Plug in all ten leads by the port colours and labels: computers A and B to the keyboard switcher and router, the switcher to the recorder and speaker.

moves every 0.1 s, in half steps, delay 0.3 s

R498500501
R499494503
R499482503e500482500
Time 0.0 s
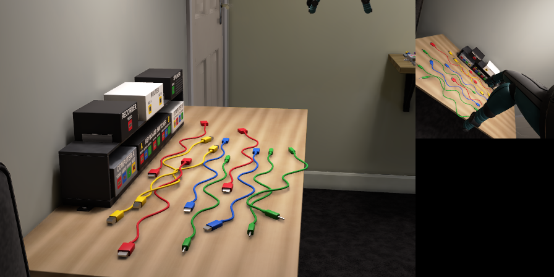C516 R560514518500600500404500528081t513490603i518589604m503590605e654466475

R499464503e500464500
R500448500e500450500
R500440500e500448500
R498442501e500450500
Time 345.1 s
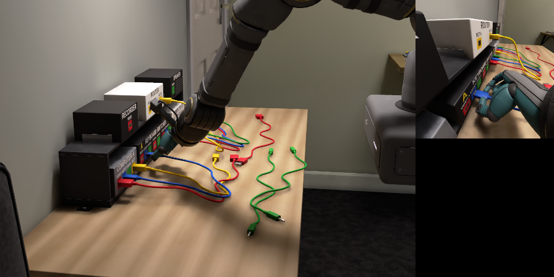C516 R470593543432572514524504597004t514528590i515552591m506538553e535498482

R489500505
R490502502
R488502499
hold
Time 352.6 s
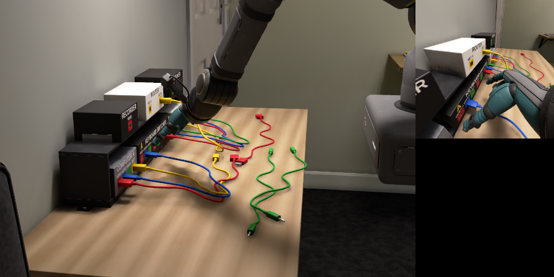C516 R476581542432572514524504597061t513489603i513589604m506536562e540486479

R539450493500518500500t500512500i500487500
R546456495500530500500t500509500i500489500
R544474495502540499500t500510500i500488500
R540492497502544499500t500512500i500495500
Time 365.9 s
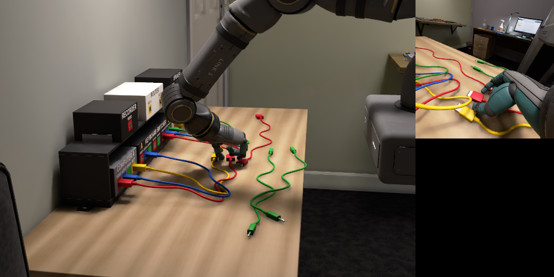C516 R512597557501581558600500497016t513519604i513559605m506536562e538505512

R499502498
R500504500t500501499
R501506502
R501506502
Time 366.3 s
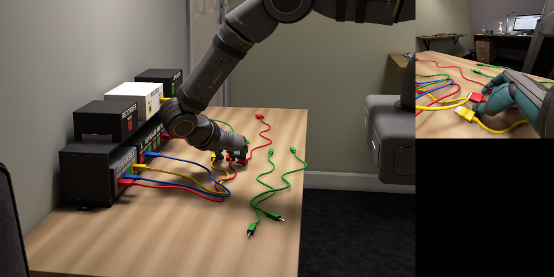C516 R512597556501571571600500498017t513518605i512560605m506536562e536508507

hold
hold
R501504502t499502500i500498500
R501502502t499504500i500495500
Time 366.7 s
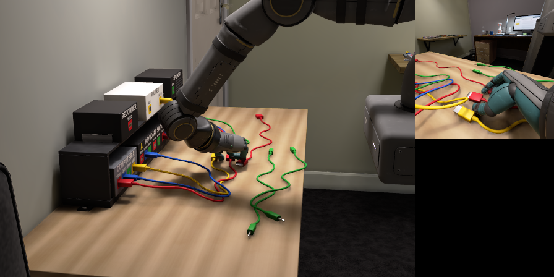C516 R512597556502570572600500497016t513519604i513559605m506536562e535509507

hold
Rt499504500i500495500
Rt499504500i500495500
Ri500495500
Rt499504500i500494500
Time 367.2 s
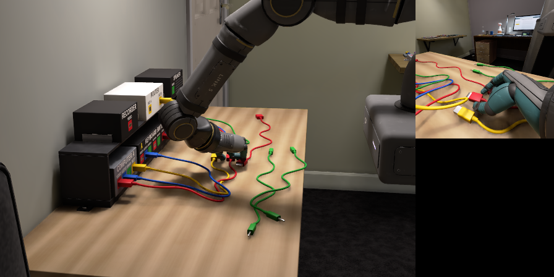C516 R512597556502570572600500497012t513522604i513556605m506536562e535509507

Rt499500500i500497499
Rt500507498i501491497m500500499
Rt501513496i502485495m500500497
Rt501518494i503482493
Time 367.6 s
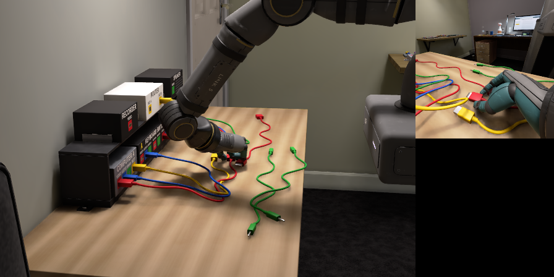C516 R512597556502570572600500497009t513524605i513554606m506536562e535509507

Rt501517494m500500497
Rt501518494m500500497
Rt501517494
Rm500500497
hold
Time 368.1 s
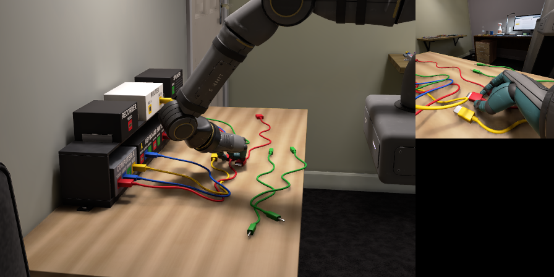C516 R512597556502570572600500497007t514525604i513552605m506537559e535509507

R500498500
R500492500m500500498
R500476500t500515496i502485495m500500498
R499456498500496500500t500509497i501491497m500500498e503456488
R494446492500486500500t500508498i501492498m500501498
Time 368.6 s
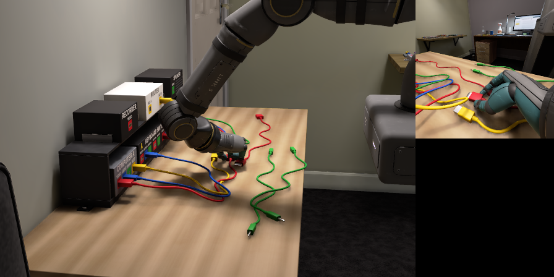C516 R512597556502570572600500497006t514525604i513552605m506537556e535509507

R486450484500472500500
R479464477500460500500
R478480475500456500500t501508498
R478490475500454500500
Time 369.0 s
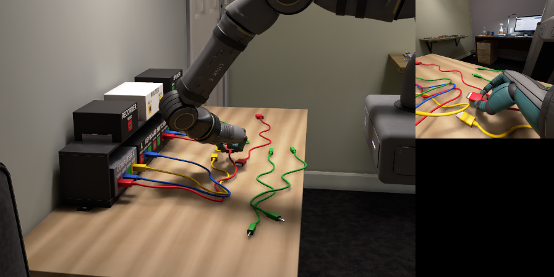C516 R512591556500570572600500500007t513525604i513552605m506537553e536503505

R478496475500454500500
R478496475500454500500
R478496475500456500500
R478496475499454498500
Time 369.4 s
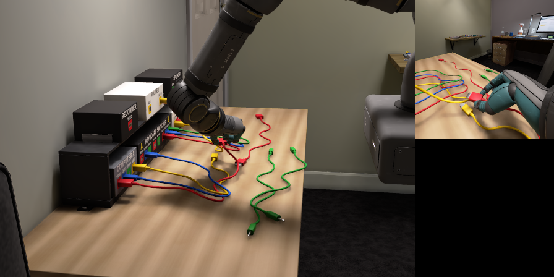C516 R507586551481570569596500526008t513525604i513552606m506538553e537493499

R477496478499454498500
R477496478500454500500
R477498478500456500500
R476496476500456500500
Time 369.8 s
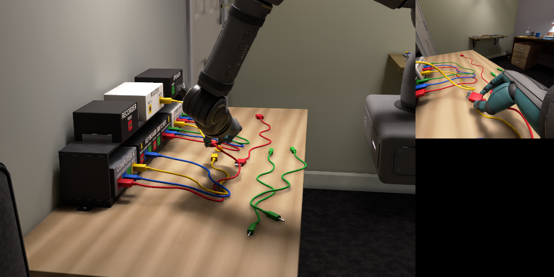C516 R502586546462570561585500553008t513525604i513552606m506538553e538488494

R477496478500454500500
R477496478500454500500
R478498479500454500500
R471498480500454500500
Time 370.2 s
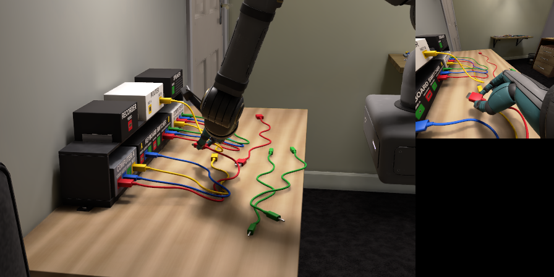C516 R497585542447570548566500575008t513525604i513552606m506538552e540484489

R462502480500454500500
R450508487499460498500
R438516495499470498500
R433520502500480500500
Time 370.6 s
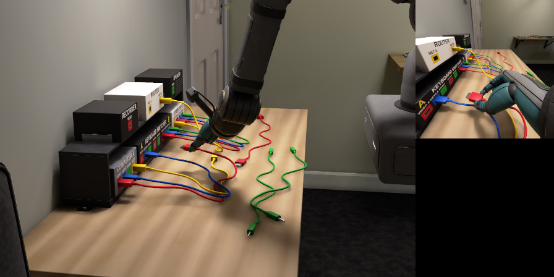C516 R492585537435570530542499591008t513525604i513552606m506538552e541482486

R442520507t501510498i501490497
R455516507t502512497i502488496
R470510507t501514496i502486495
R482506504t501508498i501492498
